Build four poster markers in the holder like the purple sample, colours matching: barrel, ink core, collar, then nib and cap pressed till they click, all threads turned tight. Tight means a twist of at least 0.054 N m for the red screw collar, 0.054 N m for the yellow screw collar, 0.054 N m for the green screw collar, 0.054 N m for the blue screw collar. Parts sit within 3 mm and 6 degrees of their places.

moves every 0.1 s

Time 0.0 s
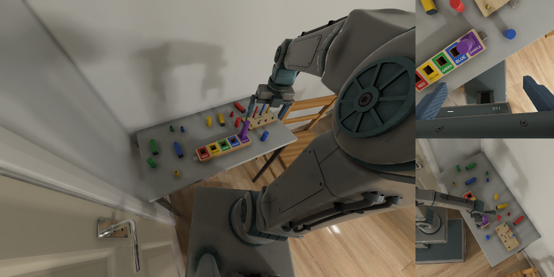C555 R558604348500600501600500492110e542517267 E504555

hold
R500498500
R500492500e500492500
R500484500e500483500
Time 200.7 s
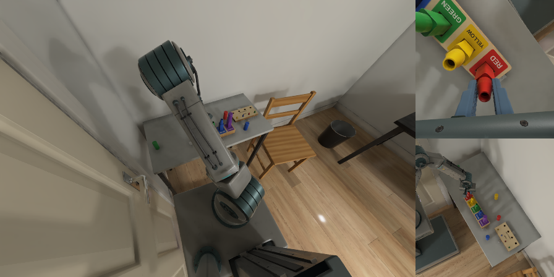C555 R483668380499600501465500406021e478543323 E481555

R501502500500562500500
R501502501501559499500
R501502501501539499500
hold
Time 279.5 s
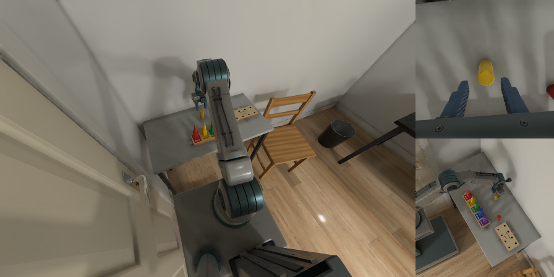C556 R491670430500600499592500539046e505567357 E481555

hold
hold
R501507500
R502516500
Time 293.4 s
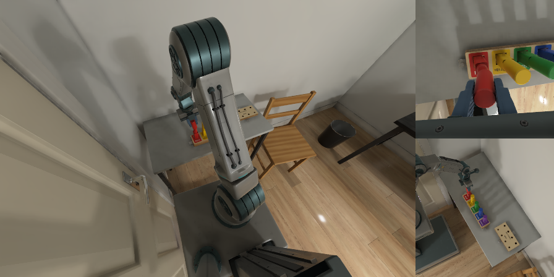C555 R482652379514599505591485539027e498532320 E481555

R500510501500500501500
R500512500
R500510500
R500509499
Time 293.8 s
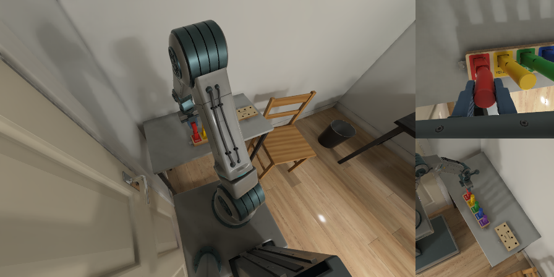C556 R482656379513599505591486538027e497534322 E481555

R499508499
R499505500
R500502500
R502500501
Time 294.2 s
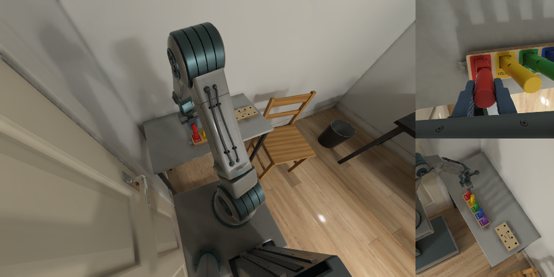C555 R482658379514599505591485539027e496535324 E481555

R503501501
R503501501
R503501501
R502502501498500503500
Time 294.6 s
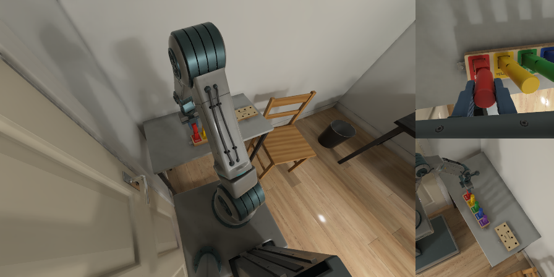C555 R483659380513599505591486539027e496535324 E481555

R501502501497500506500
R501502500496500509500
R500502500497500509500
R500501500498500507500
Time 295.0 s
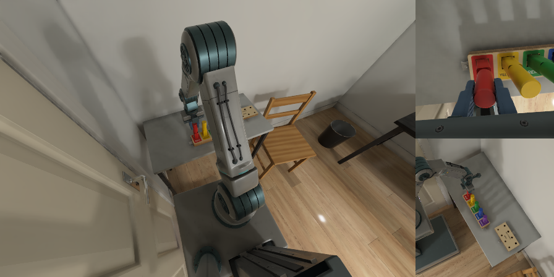C555 R483659380505600501592495539027e502535327 E481555

hold
hold
hold
R500505500
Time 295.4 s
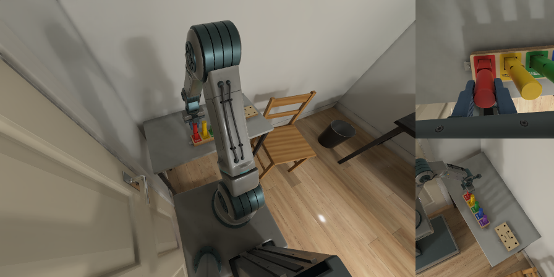C555 R483660380500600500592500539027e504535328 E481555

R500510500499500500500
R500512499
R500510500
R501510499
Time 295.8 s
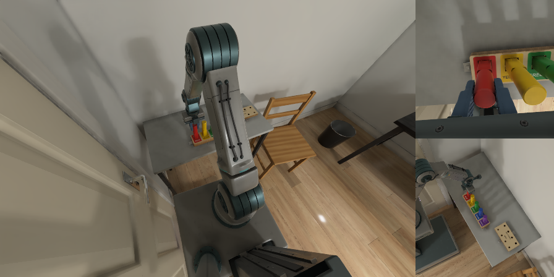C555 R483662380500600500592500539027e503536330 E481555

R500512499500500500500
R500513499
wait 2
R500504500
R500497501
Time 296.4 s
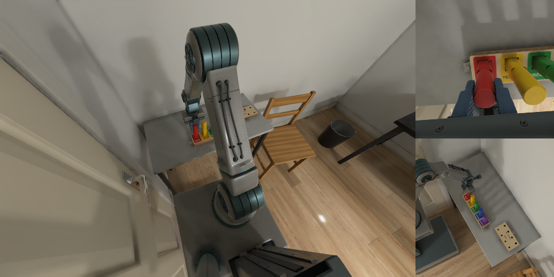C555 R482662381500600500592500539027e503536330 E481555

R500496501
hold
hold
hold
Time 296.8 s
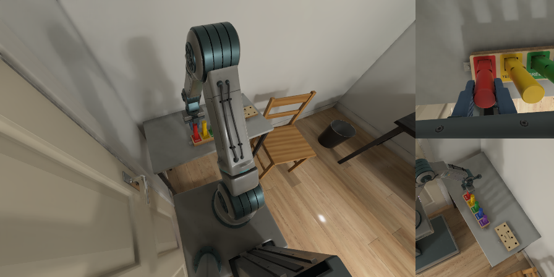C555 R483661380500600499592500539027e504536329 E481555

hold
hold
R500501500
R500503499500500500513
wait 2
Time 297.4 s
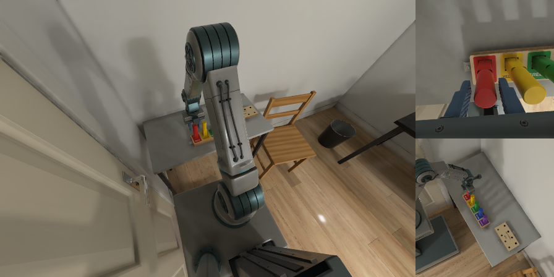C556 R483662380500600499592500539040e504536329 E481555

hold
hold
hold
R500492500
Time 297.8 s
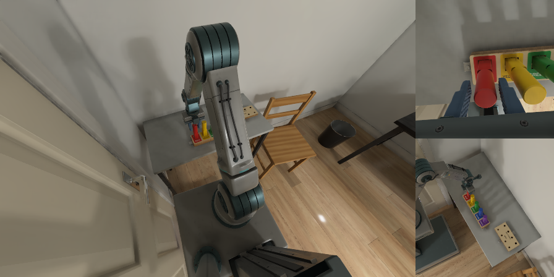C555 R483662380500600499592500539040e504536329 E481555

R500481500500500500530
R500466500
R501456499
R504453493
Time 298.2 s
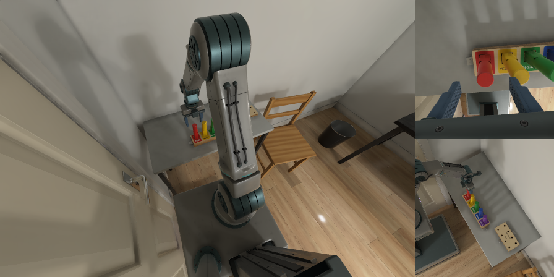C555 R483647379500600500592500539070e506531322 E481555

R507458486
R508474481
R507490482500500500500
R504500489
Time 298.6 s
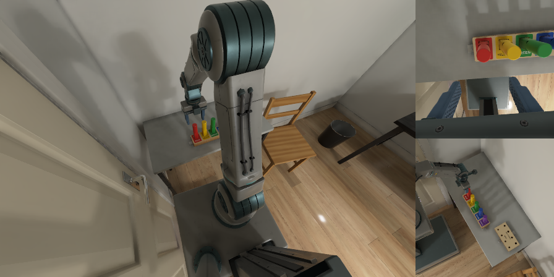C555 R486638372500600500592500539070e511524311 E481555

R502501496
hold
hold
hold
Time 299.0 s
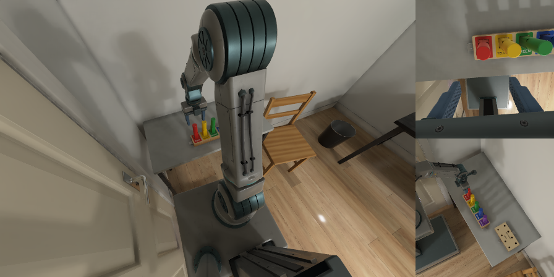C555 R486638372500600500592500539070e511524310 E481555

hold
hold
hold
hold
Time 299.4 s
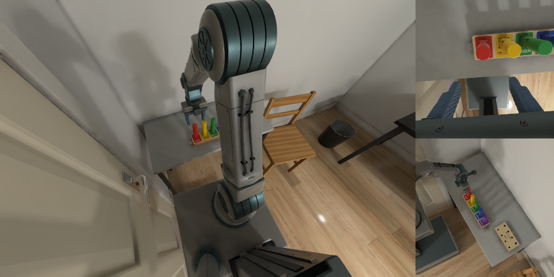C555 R486638372500600500592500539070e511524310 E481555

done
